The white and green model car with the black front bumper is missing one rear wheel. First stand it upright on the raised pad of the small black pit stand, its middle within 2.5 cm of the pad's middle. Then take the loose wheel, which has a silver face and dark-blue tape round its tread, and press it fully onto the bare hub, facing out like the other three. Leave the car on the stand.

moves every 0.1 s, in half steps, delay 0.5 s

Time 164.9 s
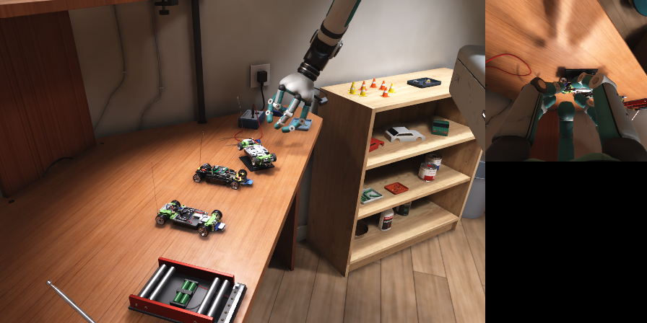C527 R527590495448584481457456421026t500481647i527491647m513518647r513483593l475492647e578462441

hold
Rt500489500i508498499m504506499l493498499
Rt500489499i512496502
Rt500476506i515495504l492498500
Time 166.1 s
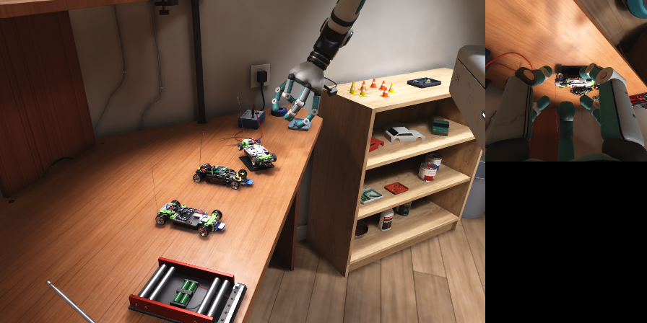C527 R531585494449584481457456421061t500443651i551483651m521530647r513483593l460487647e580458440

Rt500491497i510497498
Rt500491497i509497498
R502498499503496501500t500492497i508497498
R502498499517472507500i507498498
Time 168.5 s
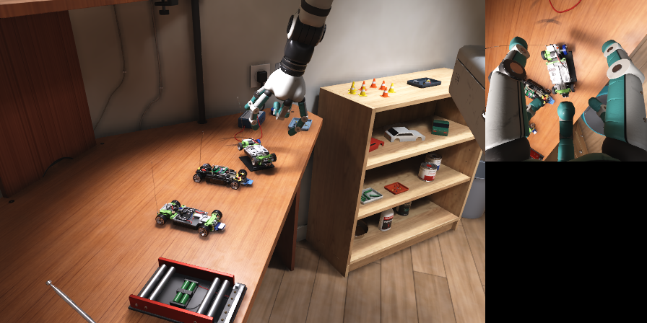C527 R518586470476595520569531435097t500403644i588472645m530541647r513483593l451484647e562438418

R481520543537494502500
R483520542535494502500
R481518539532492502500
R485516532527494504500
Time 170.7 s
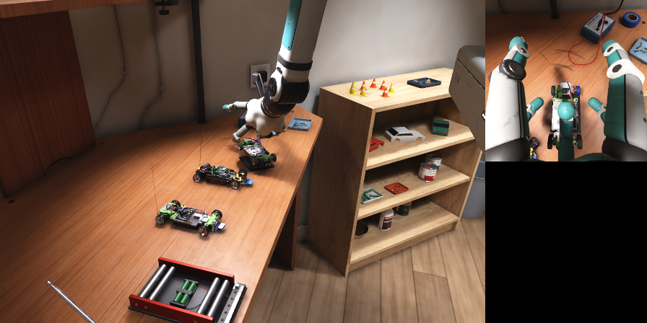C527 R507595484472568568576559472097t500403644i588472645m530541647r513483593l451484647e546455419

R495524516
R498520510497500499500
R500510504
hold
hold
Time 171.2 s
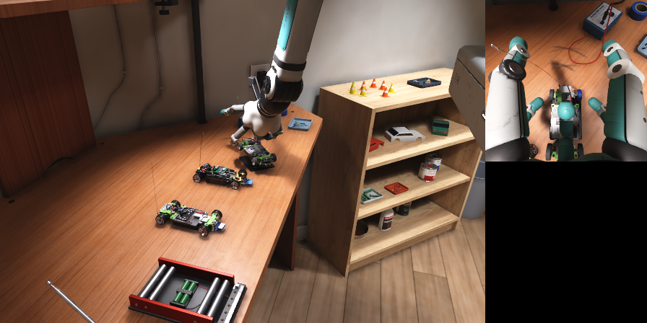C527 R505600489474575561577554467097t500403644i588472645m530541647r513483593l451484647e546459423

hold
hold
Rm495493501l508503501
hold
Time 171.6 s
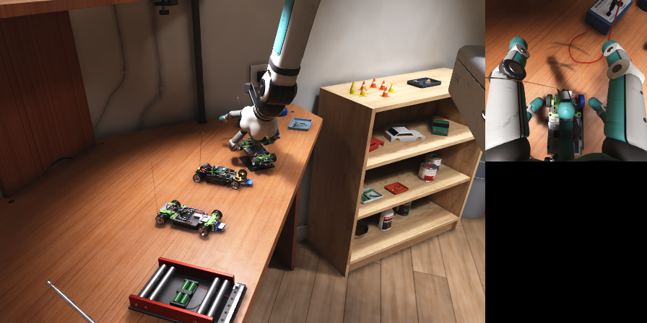C527 R505604491475576560578552466097t500403644i588472645m530541647r513483593l451484647e546462424

Rm495493501l509503501
Rm494492500l510503500
Rm494492500l510503499
Rm494491499l511503499
Rm493491498l512504498
hold
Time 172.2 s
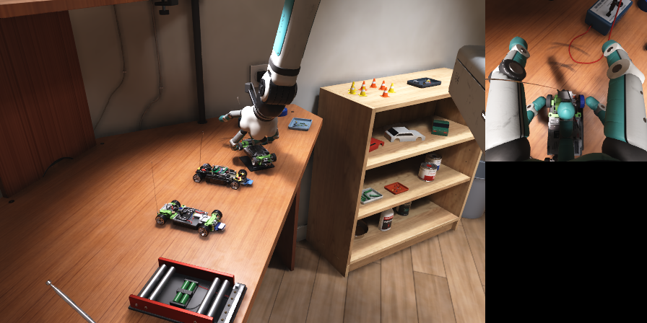C527 R505604491475576560578552466092t500403644i588472645m525535648r513483593l458487648e546462424

Rm492492498l510506497
hold
hold
hold
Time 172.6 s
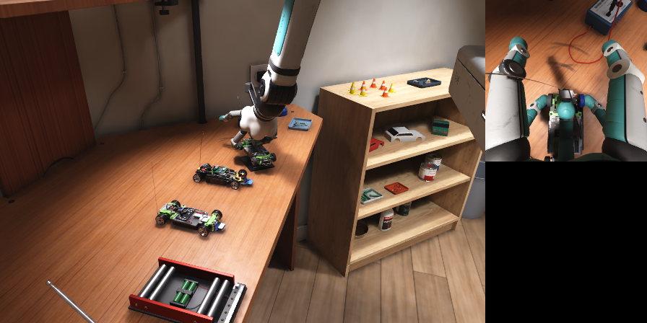C527 R505604491475576560578552466089t500403644i588472645m524531649r513483593l463486649e546462424

Rm496494499l507502499
Rm506509500l491497500
Rl490497500
Rm505509500l490498500
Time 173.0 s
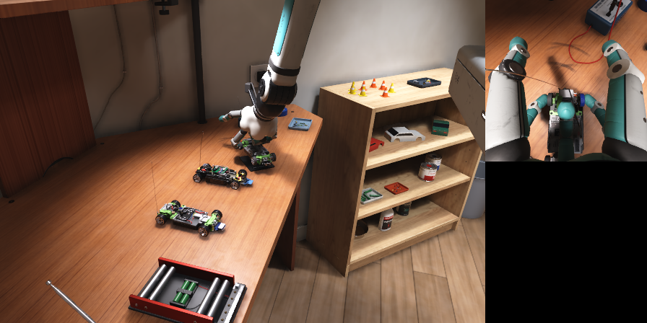C527 R505604491475576560578552466089t500403644i588472645m524531649r513483593l463486649e546462424

Rm504507499l491498499
Rm501503498l496500498
hold
Rm499500498
Rl500501499
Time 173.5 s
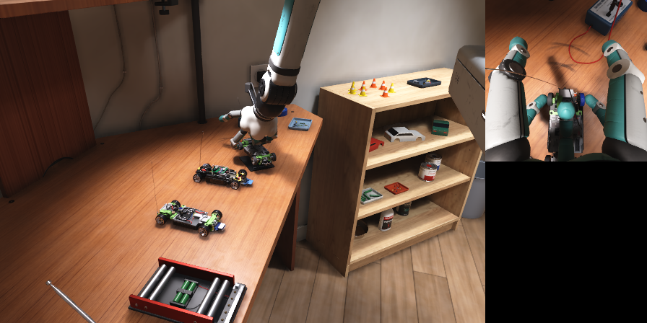C527 R505604491475576560578552466094t500403644i588472645m529537650r513483593l456484649e546462424

hold
hold
R509470482506500504500
R519442463514500506500
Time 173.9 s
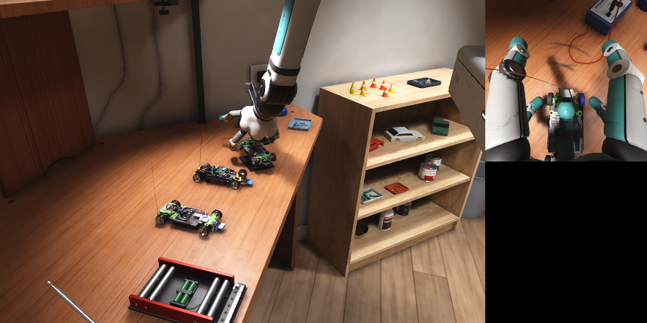C527 R505604491475576560578552466097t500403644i588472645m530541647r513483593l451484647e546462424

R536432443520500508500
R549440433522500509500
R560450433520500508500
R565462442514500506500
R561472453509500504500
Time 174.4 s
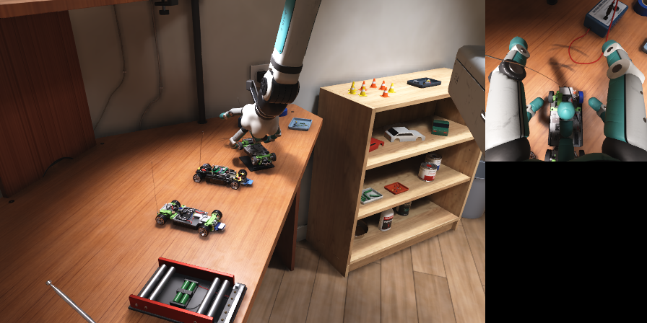C527 R506598488473573563577556468097t500403644i588472645m530541647r513483593l452484647e547456421

R553478462506500504500
R532486479
hold
hold
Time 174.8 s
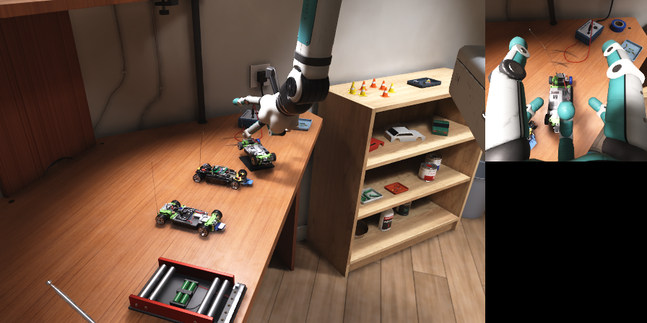C527 R518586474469562573573564477097t500403644i588472645m530541647r513483593l452484647e549447416

hold
hold
hold
hold
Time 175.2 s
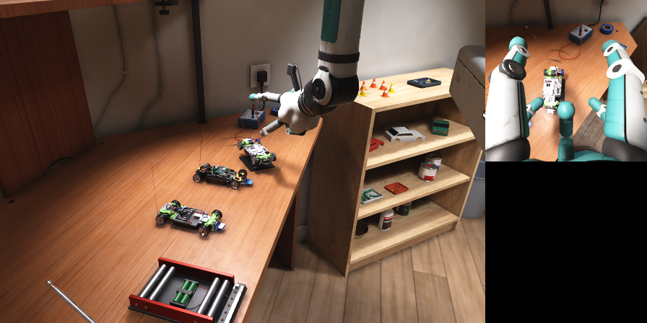C527 R525583469468559574572566479097t500403644i588472645m530541647r513483593l452484647e551445416

hold
hold
hold
hold
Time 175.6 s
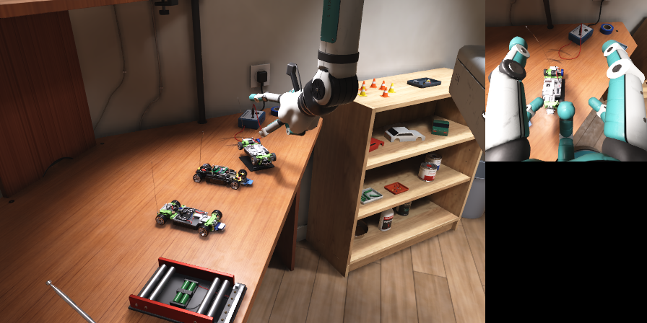C527 R525584469469559574573565479097t500403644i588472645m530541647r513483593l452484647e551445416

hold
hold
hold
hold
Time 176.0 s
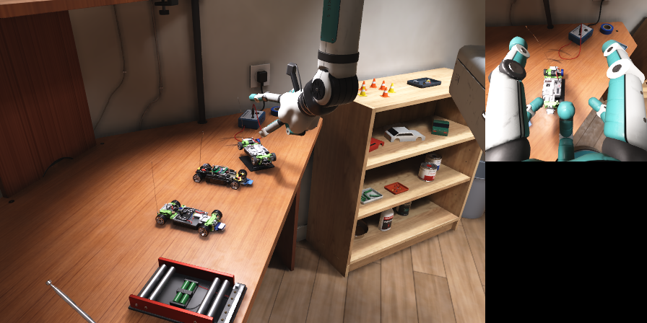C527 R525584469469559574573565479097t500403644i588472645m530541647r513483593l452484647e551445416

done
